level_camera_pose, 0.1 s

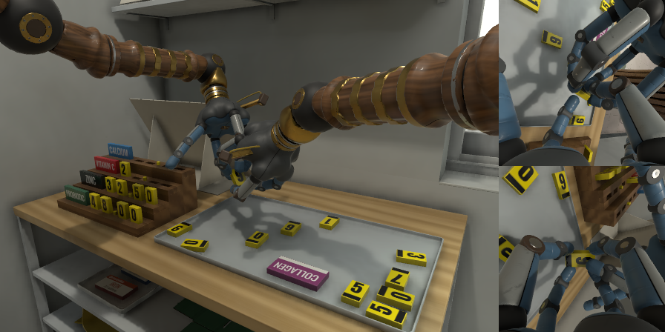R -24 243 745, -47 61 64, 31 -56 77, 43, tips 0 -32 177, 31 -1 178, -2 31 178, -31 1 178. L -38 232 766, 23 77 -59, 47 -62 -63, 20, tips 0 20 179, 146 0 157, 0 -20 179, -146 0 157. Base. Camera 377, -1 28 96, 100 2 0
R494561436453561564531444577043t500500500i500500500m500500500r500500500 L490558442523577441547438437020t500500500i500500500m500500500r500500500 B500500500

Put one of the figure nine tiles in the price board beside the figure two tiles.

R494561436453561564531444577028t500504498i496504498m504495498r505496498 L491559441523577441547438437012t500495500m500504500
